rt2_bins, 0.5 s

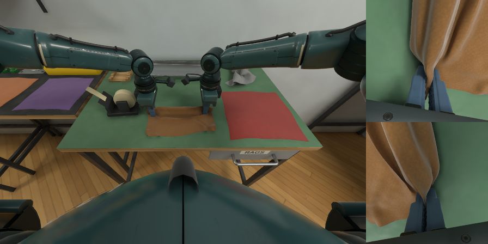R 498 -92 835, -1 0 -100, 100 0 -1, 3. L 486 125 835, 1 0 -100, -100 1 -1, 7. Base. Head 0 50. Camera 106 0 1226, 64 0 -77, 0 -100 0

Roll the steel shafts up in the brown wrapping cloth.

0 128 128 133 128 128 128 255 128 128 133 128 128 128 240 128 128 128 128 128
